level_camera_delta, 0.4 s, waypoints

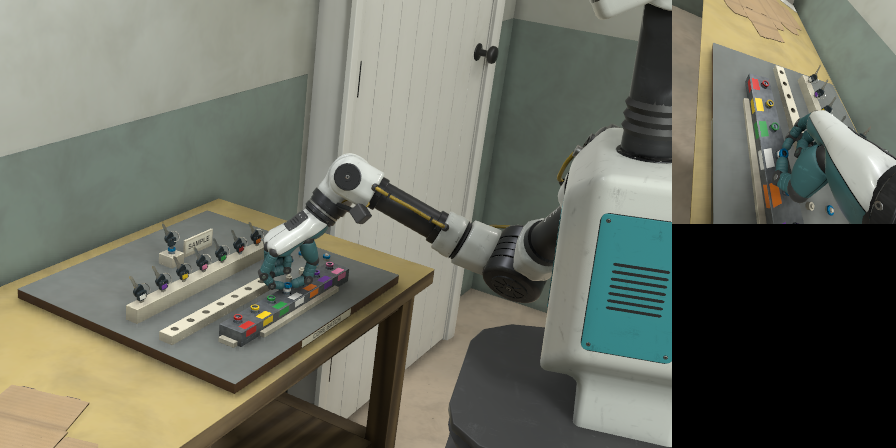R -21 722 1468, 0 100 0, -94 0 -35, 4, tips 18 33 107, 19 59 108, 6 44 67, -10 42 59, -22 41 54. Base. Camera 773, 3 38 93, 100 -9 0

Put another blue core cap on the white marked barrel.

R500507501500501500497t500502499i501496498m500500500r500499501l501500500 B500500500
